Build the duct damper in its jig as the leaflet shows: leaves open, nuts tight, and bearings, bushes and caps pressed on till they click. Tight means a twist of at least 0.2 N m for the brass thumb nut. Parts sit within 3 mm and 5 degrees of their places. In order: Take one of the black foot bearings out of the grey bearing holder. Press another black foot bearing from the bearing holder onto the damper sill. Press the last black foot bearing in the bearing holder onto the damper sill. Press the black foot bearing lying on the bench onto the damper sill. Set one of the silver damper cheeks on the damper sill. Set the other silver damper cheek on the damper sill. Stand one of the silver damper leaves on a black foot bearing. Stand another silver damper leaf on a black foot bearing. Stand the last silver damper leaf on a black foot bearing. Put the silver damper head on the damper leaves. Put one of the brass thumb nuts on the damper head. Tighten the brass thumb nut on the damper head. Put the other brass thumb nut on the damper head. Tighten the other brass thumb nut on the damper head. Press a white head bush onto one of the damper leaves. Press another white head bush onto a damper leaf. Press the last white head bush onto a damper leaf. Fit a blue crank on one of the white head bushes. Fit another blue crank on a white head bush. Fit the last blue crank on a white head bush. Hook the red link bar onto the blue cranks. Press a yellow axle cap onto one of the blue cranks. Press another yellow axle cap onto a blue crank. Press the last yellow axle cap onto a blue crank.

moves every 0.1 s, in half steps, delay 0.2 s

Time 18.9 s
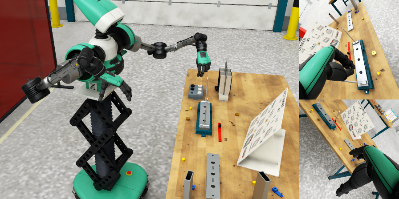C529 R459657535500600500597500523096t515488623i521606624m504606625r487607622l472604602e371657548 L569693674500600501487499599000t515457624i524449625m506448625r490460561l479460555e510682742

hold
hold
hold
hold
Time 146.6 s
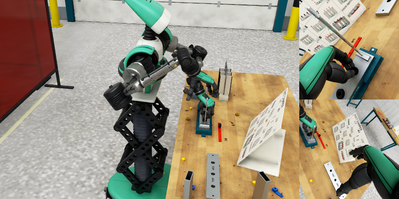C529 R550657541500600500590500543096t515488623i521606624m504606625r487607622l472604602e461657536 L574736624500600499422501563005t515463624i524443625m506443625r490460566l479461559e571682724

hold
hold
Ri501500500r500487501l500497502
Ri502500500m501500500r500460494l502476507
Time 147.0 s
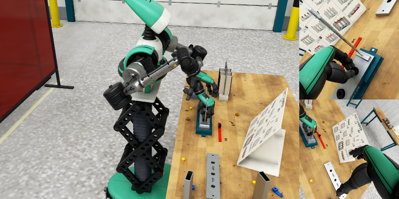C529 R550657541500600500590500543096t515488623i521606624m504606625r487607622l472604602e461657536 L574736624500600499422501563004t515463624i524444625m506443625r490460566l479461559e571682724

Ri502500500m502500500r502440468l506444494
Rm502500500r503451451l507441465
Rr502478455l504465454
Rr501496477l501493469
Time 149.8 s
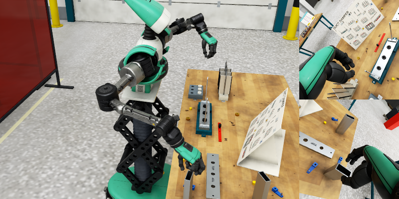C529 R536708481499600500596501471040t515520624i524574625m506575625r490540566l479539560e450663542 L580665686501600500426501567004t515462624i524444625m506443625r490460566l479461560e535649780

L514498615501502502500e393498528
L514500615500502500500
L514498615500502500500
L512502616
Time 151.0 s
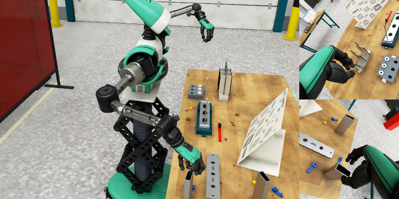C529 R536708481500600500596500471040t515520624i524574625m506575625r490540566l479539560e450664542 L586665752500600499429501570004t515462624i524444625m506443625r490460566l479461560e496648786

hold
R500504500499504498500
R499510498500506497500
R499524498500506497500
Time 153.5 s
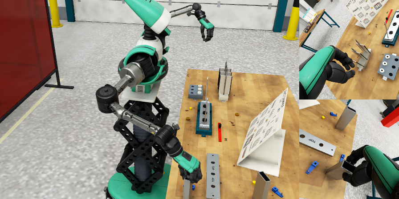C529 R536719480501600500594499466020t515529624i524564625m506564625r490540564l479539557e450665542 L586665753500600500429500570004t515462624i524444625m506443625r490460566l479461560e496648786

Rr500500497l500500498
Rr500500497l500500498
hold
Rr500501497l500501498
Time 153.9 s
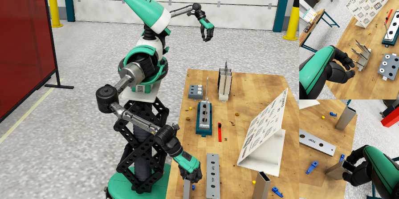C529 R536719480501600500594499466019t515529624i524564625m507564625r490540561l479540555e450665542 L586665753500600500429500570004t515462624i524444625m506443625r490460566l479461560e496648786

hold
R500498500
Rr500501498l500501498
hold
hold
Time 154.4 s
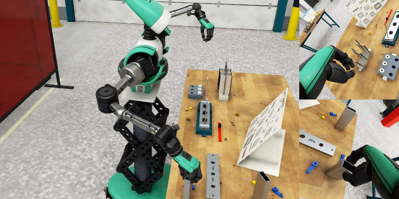C529 R536719480501600500594499466019t515529624i524563625m507564625r490542557l478542551e450665542 L586665753500600500429500570004t515462624i524444625m506443625r490460566l479461560e496648786

Rt502514496r499502499
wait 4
R500496500
hold
hold
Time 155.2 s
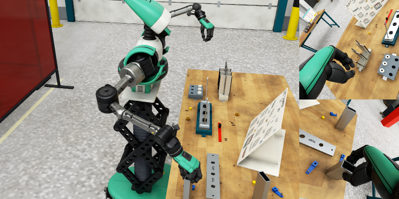C529 R536719480501600500594499466019t515529624i524564625m507564625r490543555l478542550e450665542 L586665753500600500429500570004t515462624i524444625m506443625r490460566l479461560e496648786

hold
R501492502
R500482503
R499470506500498500500
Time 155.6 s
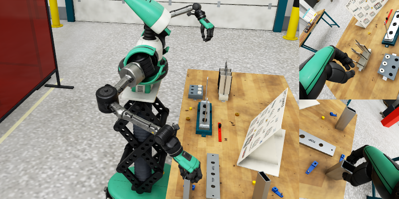C529 R536718480501600500594499466019t515529624i524564625m507564625r490543555l478542550e450665542 L586665753500600500429500570004t515462624i524444625m506443625r490460566l479461560e496648786

R502458513500496500500
R510448530500488500500
R514444549500480500500
R520446570500472500500
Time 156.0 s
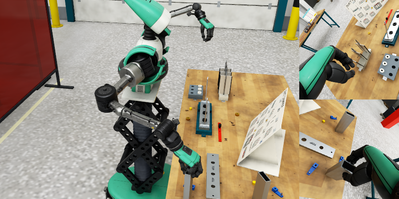C529 R537710483502600500595498470019t515529624i524564625m507564625r490543555l478542550e448664543 L586665753500600500429500570004t515462624i524444625m506443625r490460566l479461560e496648786

R523450588501466502500
R526452598501462502500e497502502
R529454601501460502500e500504500
R530454603503460500500e505502496
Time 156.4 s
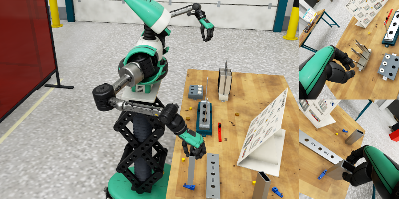C529 R542698504501600499600499497019t515529624i524564625m507564625r490543555l478542550e446664544 L586665753500600500429500570004t515462624i524444625m506443625r490460566l479461560e496648786

R528454604503458500500e516500491
R530454603503458500500e520496487
R530454603503458500500e525492484 L498500501
R528456604501460502500e533490480
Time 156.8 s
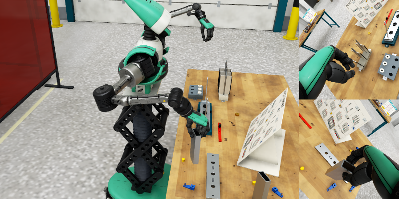C529 R548689526501600500596500527019t515529624i524564625m507564625r490543555l478542550e448664543 L586665753500600500429500570004t515462624i524444625m506443625r490460566l479461560e496648786

R528454604501460502500 Le506508501
R530454603503460500500
R530454603503458500500
R528454604501458502500
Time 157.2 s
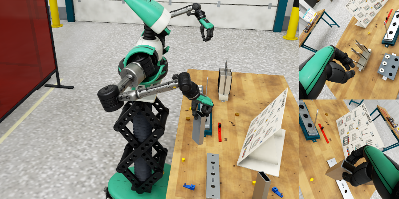C529 R554681545500600500586500551019t515529624i524564625m507564625r490543555l478542550e456661538 L586665753500600500429500570004t515462624i524444625m506443625r490460566l479461560e496649786

R530454603501460502500
R529456601501460502500
R529456601502460499500
R529454601502460499500
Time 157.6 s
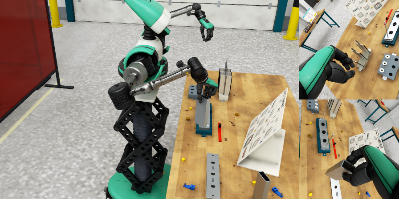C529 R559671567499600499567501574019t515529624i524564625m507564625r490543555l478542550e470654533 L586665753500600500429500570004t515462624i524444625m506443625r490460566l479461560e496649786

R529454601502460499500
R529454601501460502500
R529458601501462502500e596448511
R527468592502464499500
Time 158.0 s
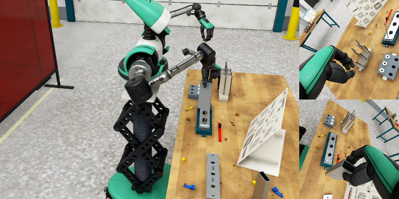C529 R565662590499600499542502591019t515529624i524564625m507564625r490543555l478542550e490645532 L586665753500600500429500570004t515462624i524444625m506443625r490460566l479461560e496649787

R523478580502468499500
R516492561500476500500
R510502540500484500500
R504508519502492499500
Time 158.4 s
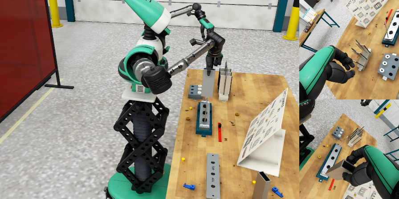C529 R570657607499600498519502598019t515529624i524564625m507564625r490543555l478542550e506637536 L586665753500600500429500570004t515462624i524444625m506443625r490460566l479461560e496649787

R500512507
hold
hold
R500498500
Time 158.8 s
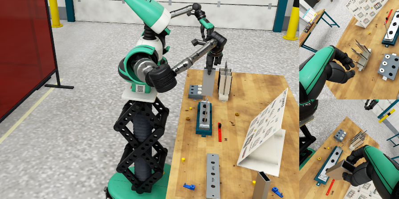C529 R571659610499600499516501599019t515529624i524564625m507564625r490543555l478542550e508637537 L586665753500600500429500570004t515462624i524444625m506443625r490460566l479461560e496649787

hold
R500500500
R500502500
R500506500502498499500
R501512502
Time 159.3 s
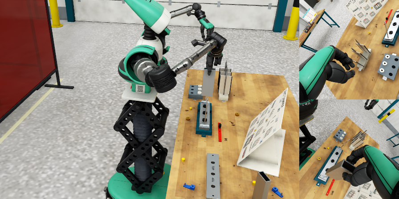C529 R571660610499600499516501599019t515529624i524564625m507564625r490543555l478542550e508637537 L586665753500600500429500570004t515462624i524444625m506443625r490460566l479461560e496649787

R502520503502498499500
R502530503
R501538502502500499500
R500552500e489510496
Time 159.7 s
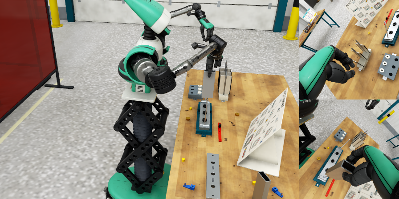C529 R571664611500600500515500599019t515529624i524564625m507564625r490543555l478542550e508639536 L586665753500600500429500570004t515462624i524444625m506443625r490460566l479461560e496649787

R498566501
R500574503
R500578503
R500578503
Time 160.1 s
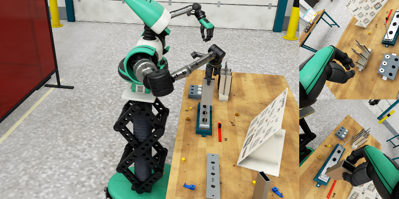C529 R572678611500600500515500599019t515529624i524564625m507564625r490543555l478542550e506642535 L586665753500600500429500570004t515462624i524444625m506443625r490460566l479461560e496649786

R498578501
R498576501502500499500
R498570501e503514500
R500552503
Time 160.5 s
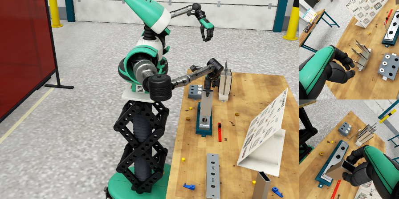C529 R572695611500600500515500599019t515529624i524564625m507564625r490543555l478542550e506648534 L586665753500600500429500570004t515462624i524444625m506443625r490460566l479461560e496649786

R500532503500500500500
R498514501
hold
hold
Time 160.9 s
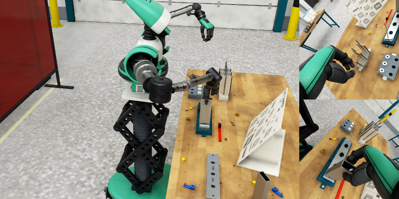C529 R572704612500600500515499599019t515529624i524564625m507564625r490543555l478542550e506649534 L586665753500600500429500570004t515462624i524444625m506443625r490460566l479461560e496649786

R500498500
R502500499
R502502499
R502504496
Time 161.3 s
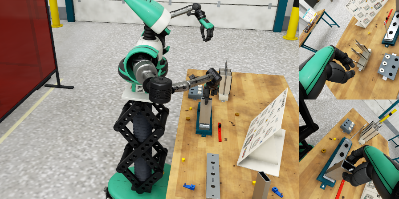C529 R572704611500600501515499599019t515529624i524564625m507564625r490543555l478542550e506649534 L586665753500600500429500570004t515462624i524444625m506443625r490460566l479461560e496649787

R502506496500502500500
R502506496t500514496m499494498
R502504499
R502504499
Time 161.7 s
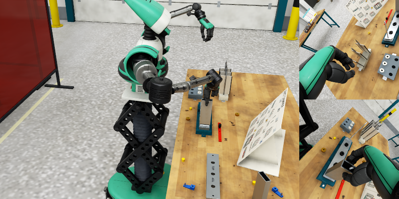C529 R573705611500600501516499599019t515529624i524564625m506564625r490543555l478542550e506650534 L586665753500600500429500570004t515462624i524444625m506443625r490460566l479461560e496649787

R500504500
R500504500
R498504501
R497506500
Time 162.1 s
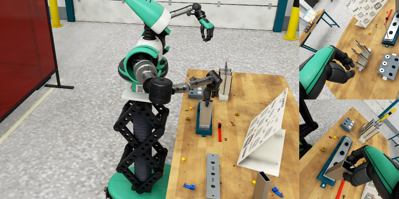C529 R573706611500600501516499599019t514529624i524564625m506564625r490543555l478542550e506650534 L586665753500600500429500570004t515462624i524444625m506443625r490460566l479461560e496649787

R497506500
R497506500
R498506501
R500504500
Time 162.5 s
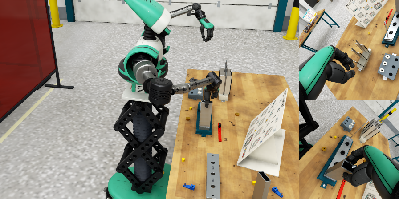C529 R573708611500600500516499599019t514529624i524564625m506564625r490543555l478542550e506650534 L586665753500600500429500570004t515462624i524444625m506443625r490460566l479461560e496649786

R500502500
hold
hold
hold
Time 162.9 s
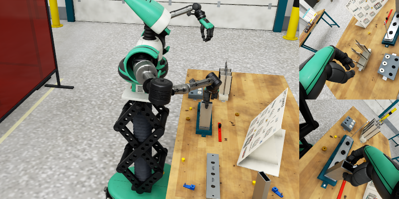C529 R573709611500600500516499599019t514529624i524564625m506564625r490543555l478542550e506651534 L586665753500600500429500570004t515462624i524444625m506443625r490460566l479461560e496649786

R500500500t501507498i500496499m500497499
Rt500501500i500499500m500499500
Rt500499500i500501500m500501500
Rt500499500i500502500m500502500
Rt500498500i500502500m500503500
Rt500498500i500503500m500503500
